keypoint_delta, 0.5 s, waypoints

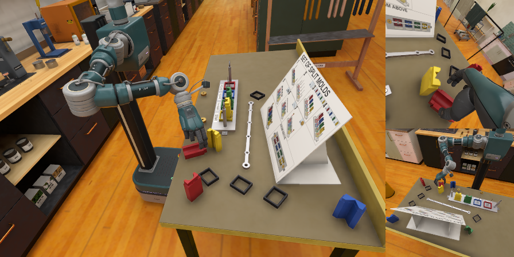R -58 565 634, 1 100 0, 34 -1 -94, 62, tips 15 8 124, 24 85 125, 7 86 126, -10 40 66, -21 39 59. Base. Camera 1481, -9 62 78, 99 14 0

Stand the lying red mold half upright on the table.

R500546503506500503489501498t500500500i500500500m500500500r500500500l500500500 B500500500
